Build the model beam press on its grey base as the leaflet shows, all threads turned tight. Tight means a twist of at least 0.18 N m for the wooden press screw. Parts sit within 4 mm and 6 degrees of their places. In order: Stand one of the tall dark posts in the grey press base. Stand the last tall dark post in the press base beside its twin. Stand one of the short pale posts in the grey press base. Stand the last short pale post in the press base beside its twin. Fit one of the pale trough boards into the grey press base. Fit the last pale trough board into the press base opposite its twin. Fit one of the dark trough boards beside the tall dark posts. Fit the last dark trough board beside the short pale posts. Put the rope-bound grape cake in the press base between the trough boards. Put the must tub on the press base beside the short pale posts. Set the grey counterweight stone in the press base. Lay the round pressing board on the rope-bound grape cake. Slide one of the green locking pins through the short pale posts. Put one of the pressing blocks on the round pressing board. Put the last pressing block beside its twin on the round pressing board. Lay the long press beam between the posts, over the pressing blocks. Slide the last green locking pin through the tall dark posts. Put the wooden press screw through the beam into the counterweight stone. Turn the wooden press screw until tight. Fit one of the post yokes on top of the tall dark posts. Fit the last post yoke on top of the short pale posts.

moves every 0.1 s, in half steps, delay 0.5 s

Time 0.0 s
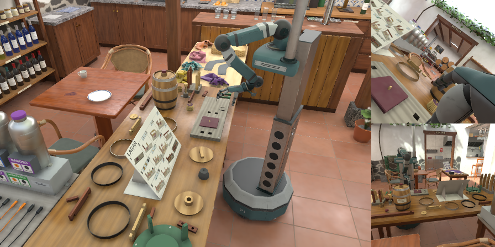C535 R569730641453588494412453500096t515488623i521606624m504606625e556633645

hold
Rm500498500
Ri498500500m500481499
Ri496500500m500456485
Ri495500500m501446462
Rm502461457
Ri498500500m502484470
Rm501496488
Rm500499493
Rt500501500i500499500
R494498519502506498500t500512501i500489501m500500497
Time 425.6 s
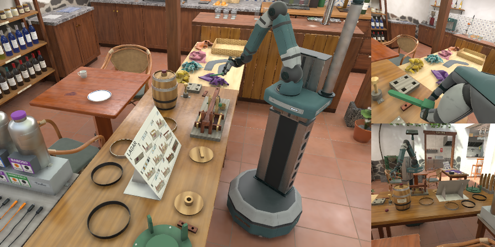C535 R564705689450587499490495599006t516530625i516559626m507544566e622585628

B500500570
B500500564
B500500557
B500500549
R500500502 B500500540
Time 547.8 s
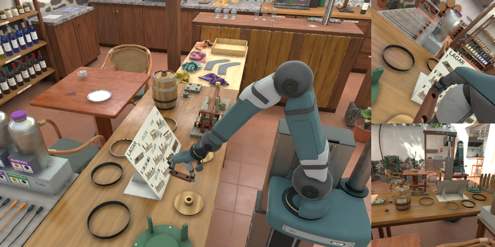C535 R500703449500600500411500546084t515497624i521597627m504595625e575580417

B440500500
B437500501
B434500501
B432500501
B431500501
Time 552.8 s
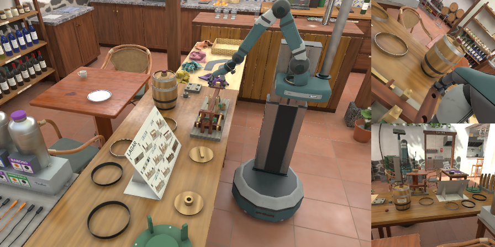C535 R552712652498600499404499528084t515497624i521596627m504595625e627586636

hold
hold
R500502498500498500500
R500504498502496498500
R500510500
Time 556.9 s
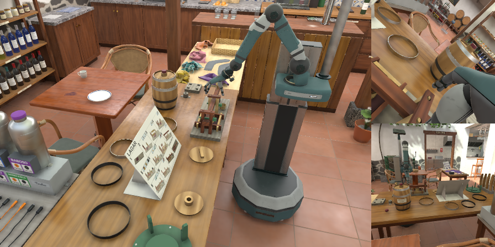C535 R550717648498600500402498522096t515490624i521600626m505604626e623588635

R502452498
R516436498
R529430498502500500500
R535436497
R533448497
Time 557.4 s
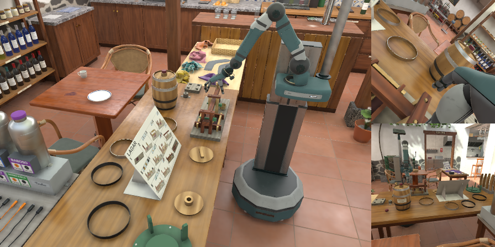C535 R550715648498600500402498522096t515490624i521600626m505604626e625587635

R520470499
hold
hold
hold
hold
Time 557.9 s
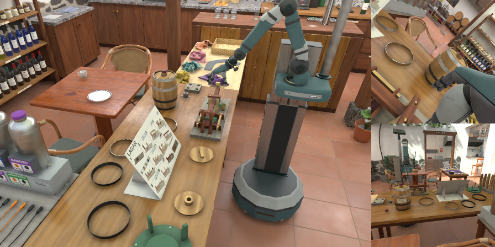C535 R556698647497600501402497522096t515490624i521600626m505604626e642578631

hold
hold
hold
hold
hold
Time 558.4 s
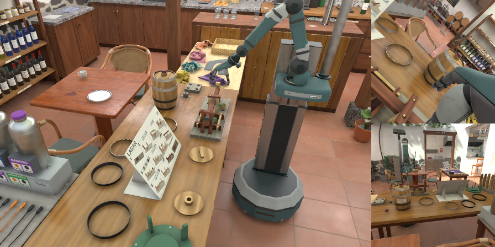C535 R557696647498600501402497522096t515490624i521600626m505604626e644578631

hold
hold
hold
hold
hold
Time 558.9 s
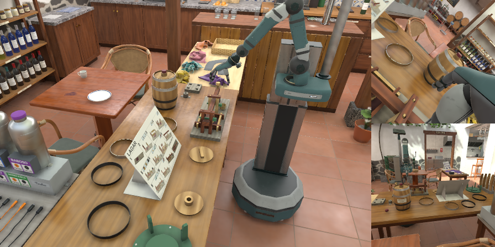C535 R557696647498600501402498522096t515490624i521600626m505604626e644578631

hold
hold
hold
hold
hold
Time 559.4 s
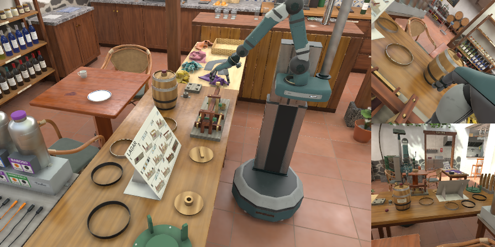C535 R557696647498600501402498522096t515490624i521600626m505604626e644578631

done
